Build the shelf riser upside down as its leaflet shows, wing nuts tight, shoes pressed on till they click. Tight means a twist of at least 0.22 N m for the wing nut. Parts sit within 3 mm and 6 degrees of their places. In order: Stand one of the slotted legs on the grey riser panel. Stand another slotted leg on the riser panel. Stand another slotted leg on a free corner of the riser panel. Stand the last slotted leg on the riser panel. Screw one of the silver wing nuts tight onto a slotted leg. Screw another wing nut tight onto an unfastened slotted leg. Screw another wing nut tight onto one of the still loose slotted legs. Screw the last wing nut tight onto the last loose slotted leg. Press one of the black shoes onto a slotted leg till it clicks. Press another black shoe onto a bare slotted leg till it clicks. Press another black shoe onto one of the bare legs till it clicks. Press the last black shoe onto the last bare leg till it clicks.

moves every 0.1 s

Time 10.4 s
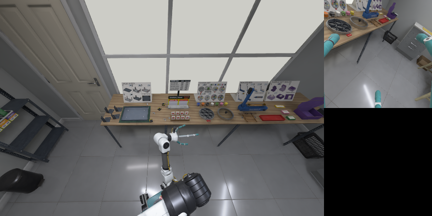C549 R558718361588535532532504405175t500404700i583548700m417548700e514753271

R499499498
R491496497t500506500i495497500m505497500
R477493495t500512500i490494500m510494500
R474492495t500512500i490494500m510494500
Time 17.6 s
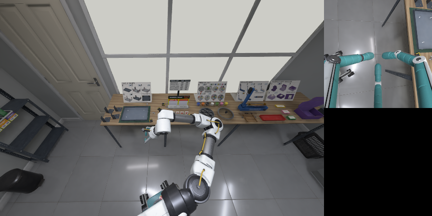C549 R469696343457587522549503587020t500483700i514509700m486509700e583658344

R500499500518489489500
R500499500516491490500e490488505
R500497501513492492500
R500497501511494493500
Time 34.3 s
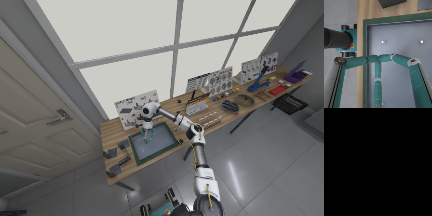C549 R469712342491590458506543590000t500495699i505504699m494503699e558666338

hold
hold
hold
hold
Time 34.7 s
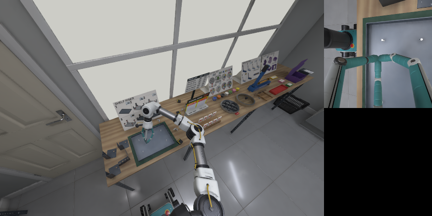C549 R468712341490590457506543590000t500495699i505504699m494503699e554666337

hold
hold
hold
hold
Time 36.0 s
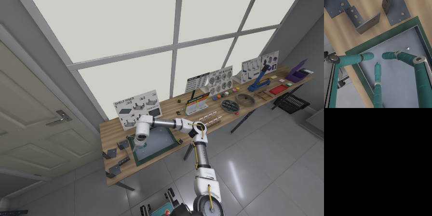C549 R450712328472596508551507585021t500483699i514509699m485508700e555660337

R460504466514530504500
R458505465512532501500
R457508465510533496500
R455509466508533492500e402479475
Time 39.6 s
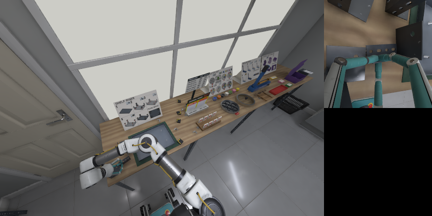C549 R419734305521586546596473507000t500496698i504502699m494505699e481647309

R500482499
R500473499
R500468498m530480483
R500475499t500526487i467481480m534478480
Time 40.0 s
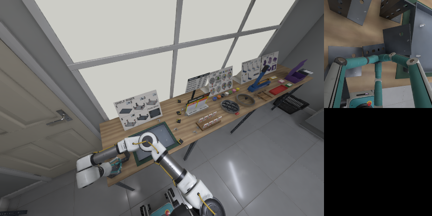C549 R419725305521586546596473507000t500497698i504502699m494504699e482642309

Rt500529486i463479477m538476477
R500496499t500532483i460477473m542474473
hold
hold
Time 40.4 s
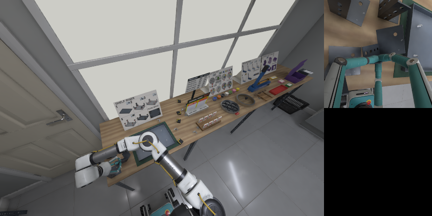C549 R419723305521586546596473507000t500497698i504502699m494504699e483641309

R506495504494500507500
R512492510488500514500
R519489516483500519500
R521490517482500521500
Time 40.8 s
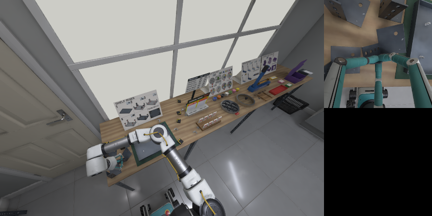C549 R423722308505595532599491510000t500497698i504502699m494505699e496640319

R520491516481500521500
R520492516481500521500
R519489516481500520500
R518485516482500520500
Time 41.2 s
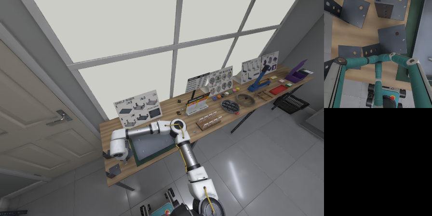C549 R427719312480598508598520508000t500497698i504502699m494505699e523648333

R517478514482500519500
R516474513484500518500
R510479509489500512500
R504489504495500506500
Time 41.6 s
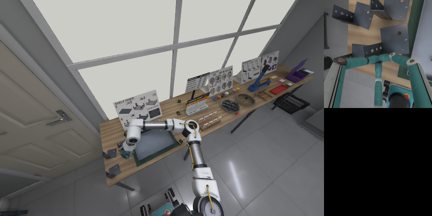C549 R430711315462592492592539503000t500497698i504502699m494505699e544656337

R499496499
hold
hold
R523496509501491498500
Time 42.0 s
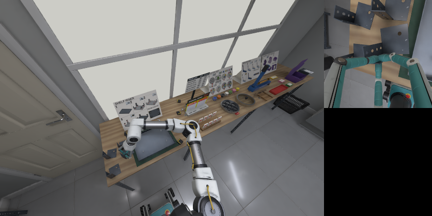C549 R431711316461592491592540503000t500497698i504502699m494505699e545657337

R546493519502481497500
R563491527502475496500
R565491528501473496500
R564492528500473496500
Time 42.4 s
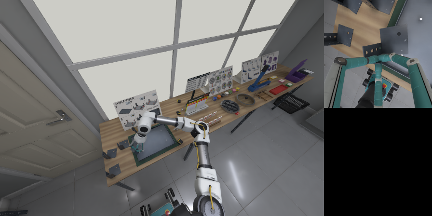C549 R453709325469593482588535532000t500497698i504502699m494505699e560659336

R563493528500473497500
R564494527499473498500e539502491
R564496527499473498500e534501491
R564497527498473499500e530501491
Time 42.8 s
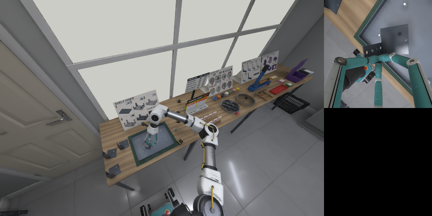C549 R477707335479594472573534559000t500497698i504502699m494505699e574660333

R563499527498473499500e527503491
R563500527497473500500e524503491
R564502527496474501500e521503492
R564503527495474501500e519502492
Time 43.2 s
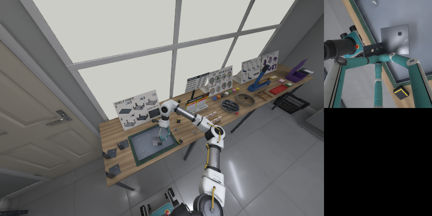C549 R501708345489592462550538578000t500497698i504502699m494505699e584661330

R563505527495474502500e516494493
R557508525495475502500e512487494
R549511521495478503500e508485496
R532509513496485502500
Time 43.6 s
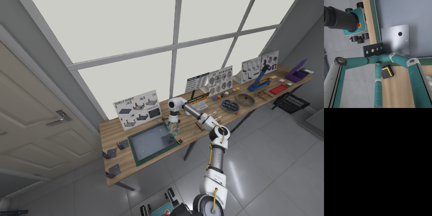C549 R519711353497589455527544585000t500498698i504502699m494505699e589658328

hold
hold
R499497498
hold
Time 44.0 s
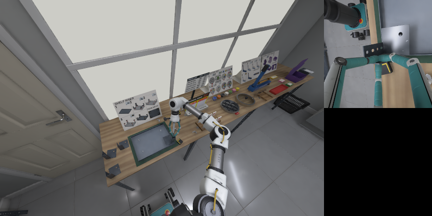C549 R523712354500588453521546586000t500498698i504503699m494505699e589657327

hold
hold
hold
R498497499
hold
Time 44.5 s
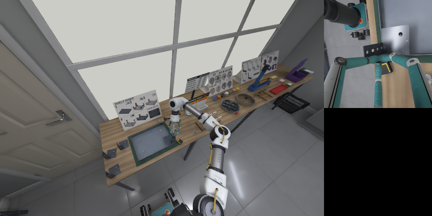C549 R523712354500588453521546586000t500498698i504503699m494505699e589656327

hold
hold
R500498498
hold
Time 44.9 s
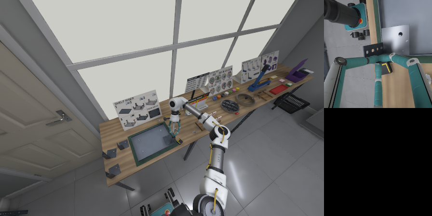C549 R523712354500588453521546586000t500498698i504503699m494505699e589656327

R500500499500498500500
R500503500499495500500
R501506500498495500500e495498502
R501508499e497497501
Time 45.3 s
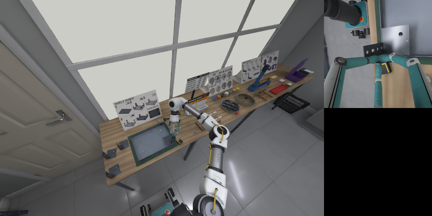C549 R524714354502588452517547586000t500498698i504503699m494505699e588656328

R502506498500499500500e500497500
R503504497
R503502497
R501501498
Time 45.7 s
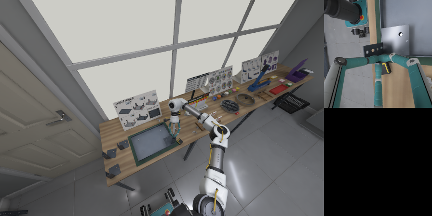C549 R524716354502587452517547586000t500498698i504503699m494505699e588656328

R499501499500500500500
R498503499499500499500
R497505500499500497500
R495508500498500494500e484499507
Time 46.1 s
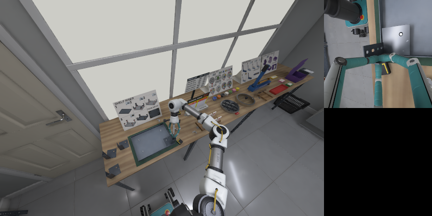C549 R524718354504587451517548586000t500498698i504503699m494505699e587656328

R494507500499500494500e484498507
Re489499505
hold
hold
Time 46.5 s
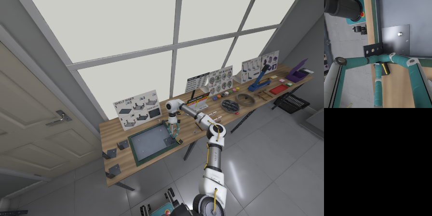C549 R523720355508586450520548586000t500498698i504503699m494505699e583655330

hold
hold
Rt500516493i479487489m522486489
Rt500501500i500500501m500500501
Rt500499500i501500500m499500500
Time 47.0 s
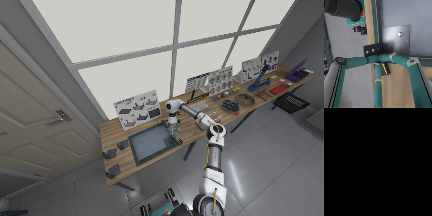C549 R523720355508586450520548586000t500496698i505503699m493505700e583655330

Rt500499500i501501500m499501500
R500499498t500499499i501501499m500500499
Rt500498499i501501499m499501499
Rt500490500i507504499m493503499
Rt500488501i508505500
Rt500492502i506503501m496501501
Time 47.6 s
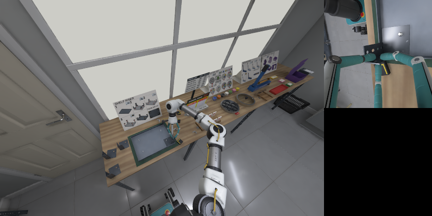C549 R523720355508586450520548586014t500488698i511506699m487508699e584655330

hold
R499490499e497494501
R499474499e497482500
R498458497e497468498
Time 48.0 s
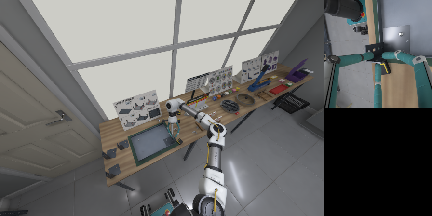C549 R523717355508586450520548586021t500483700i515508700m485509700e583653330

R495450494502501500500e498463496
R488453489506505501500e505466492
R478461482511509502500
R468473474516513504500
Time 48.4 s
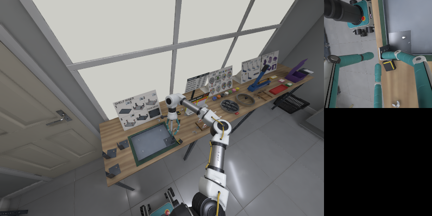C549 R519701353505590456524542588021t500483700i515508700m485509700e585641327

R459483468520517506500
R452489464523520508500
R448491460524522510500
R445493457524523512500
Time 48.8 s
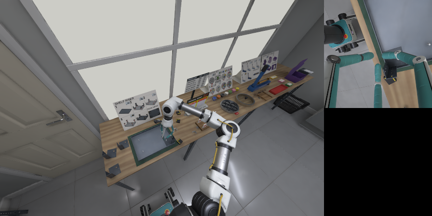C549 R504698344492597479539523589021t500483700i515508700m485509700e592637323

R443494456523524515500
R442495456520524516500e493482498
R441496456516523516500
R441498457511522516500
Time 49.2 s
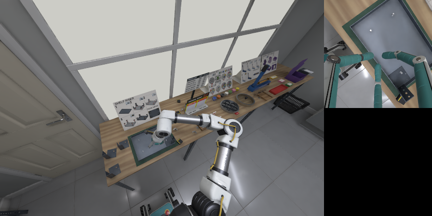C549 R483696331474596512562507578021t500483700i515508700m485509700e588630323

R440499458507520516500
R441500459503519515500e445475509
R440500459499518514500e437474506
R440501460495517512500e435478504
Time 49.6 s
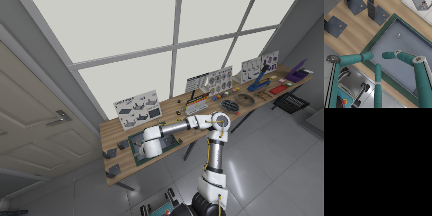C549 R461695317462588528578514561021t500483700i515508700m485509700e567619326

R440502461491515511500e435487502
R440503462488514509500e436496502
R440504463485514507500e438501500
R440504464484514506500
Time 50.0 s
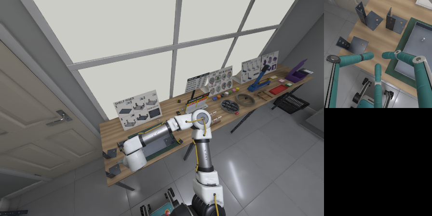C549 R436696301457587525586532540021t500483700i515508700m485509700e542615326

R441505464483513506500
R444509466482513505500
R449514469482513505500
R461524477482514504500e468524502
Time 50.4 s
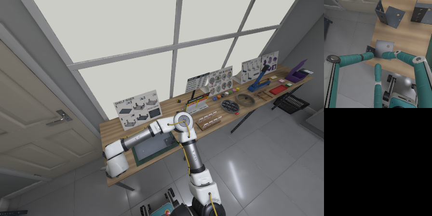C549 R416700288455588513589543516021t500483700i515508700m485509700e523620325

R477535486483513504500
R491533494486510503500
R498521498492506502500
hold
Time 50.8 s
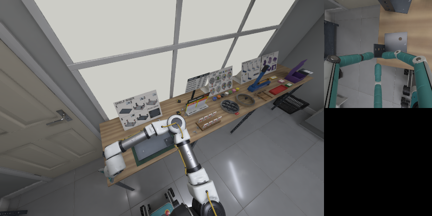C549 R410711285453588503588547496021t500483700i515508700m485509700e518629327

hold
hold
hold
hold
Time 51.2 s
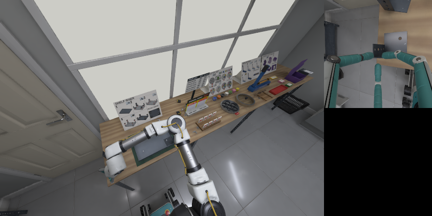C549 R410711285453588503588547495021t500483700i515508700m485509700e518629327

R500507498500499500500
R500514499500498501500
R500519499
R499519499
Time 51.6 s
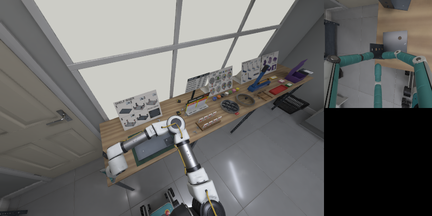C549 R410715285452588502588548497021t500483700i515508700m485509700e518632328

R499518498
R499517498
R500511499
hold
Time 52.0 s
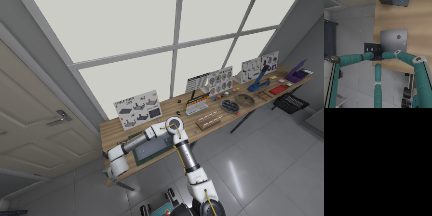C549 R410722285452588502588548497021t500483700i515508700m485509700e517635329

hold
Rt500503500i497499500m503498500
Rt500505500i495497500m505497500
Rt500505500m505497500
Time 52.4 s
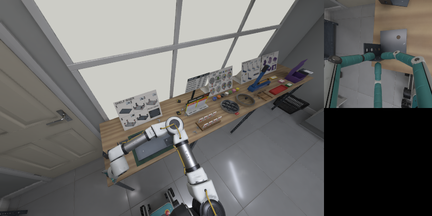C549 R410722285452588503588548497014t500486700i512506700m489506700e517635329

Rt500506500i495497500m505497500
Rt500506500i495497500m505497500
Rt500506500i495497500m505497500
Rt500506499i494497499m502499499
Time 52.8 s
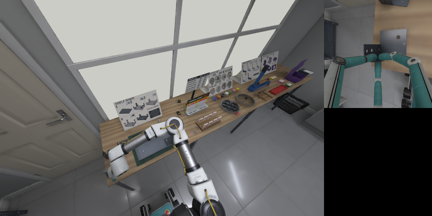C549 R410722285452588503588548497004t500492700i507503700m493504701e517635329

Rt500505498i494497497m507496497
Rt500514494i483492492m519489491
Rt500521490i473486486m529483485
R500498498
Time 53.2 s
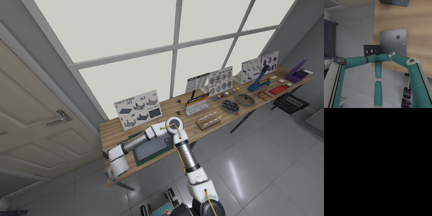C549 R410722285452588502588548497000t500495699i504501699m494505700e517635329

R499492499t500516493i480489490m523485489
R499483499
R499472499
R500467498t500517493i478488489m524484488
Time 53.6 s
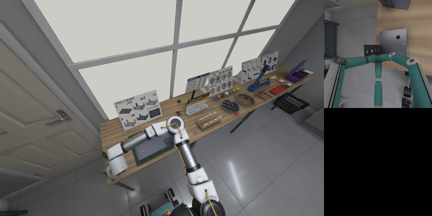C549 R410715285452588502588548497000t500495698i504502699m494505700e518633328

R500475498t500519492i475487487m527482486e505489498
Rt500521491i473485485m530481484e503494499
Rt500522490i471484484m531480483
R500499499
